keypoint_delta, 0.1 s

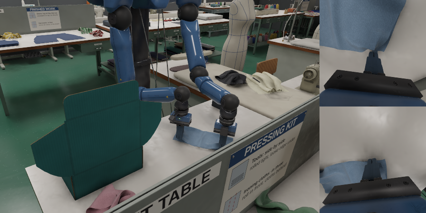R 120 687 1010, 1 100 -6, -93 4 37, 1. L 313 686 936, -3 100 -6, 93 0 -37, 1. Base. Camera 724, 1 46 89, 100 -3 0

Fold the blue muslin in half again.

R499496503498499500506499497 L501496504495499498504499495 B500500500
